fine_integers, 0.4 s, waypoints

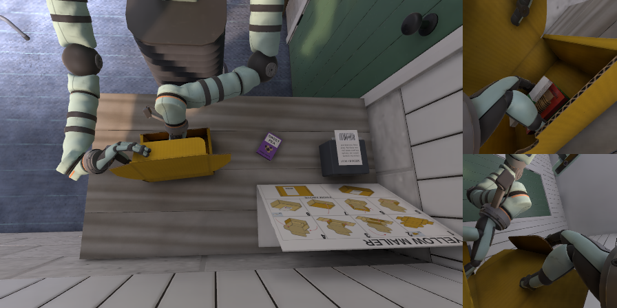R 569 -54 920, 28 95 -16, -40 27 87, 68, tips 13 -1 104, 18 80 106, 3 81 105. L 520 10 773, 2 0 -100, -99 -10 -2, 81, tips 13 10 103, 18 -89 104, 3 -92 105. Base. Camera 671 124 1500, -20 7 -98, 1 100 7
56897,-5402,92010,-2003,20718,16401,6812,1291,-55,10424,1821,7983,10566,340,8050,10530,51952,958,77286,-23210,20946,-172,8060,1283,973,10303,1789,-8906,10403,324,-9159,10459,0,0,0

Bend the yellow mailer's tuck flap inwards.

56283,-8973,92894,-2667,21214,15565,6259,1279,404,10422,1803,8083,10589,308,8046,10532,51874,982,76907,-23269,21083,-26,7298,1280,1095,10278,1781,-8951,10361,552,-8039,10665,-5,-2,0
